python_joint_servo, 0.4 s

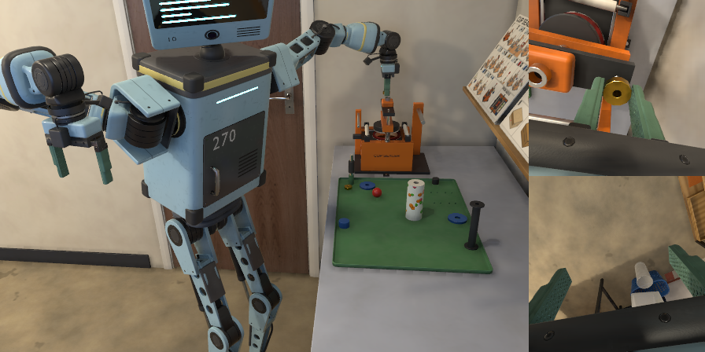R joints 71 138 -40 128 -54 98 -102, 126 -498 1234, 0 1 -100, 97 26 1, 110. L joints 31 107 -54 49 124 -78 -27, 154 845 1072, 0 1 -100, -49 87 1, 29. Torso joints 506. Base. Camera 1004 -939 1627, -59 68 -43, 77 63 -7
right.servo_j([1.242, 2.401, -0.692, 2.241, -0.949, 1.705, -1.779])
right.gripper.move(0.110)
left.servo_j([0.535, 1.873, -0.939, 0.849, 2.163, -1.360, -0.467])
left.gripper.move(0.029)
torso.move(0.506)
base.move(0.000, 0.000, 0.000)

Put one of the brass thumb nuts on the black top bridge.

left.servo_j([0.538, 1.872, -0.945, 0.854, 2.163, -1.354, -0.464])
left.gripper.move(0.017)
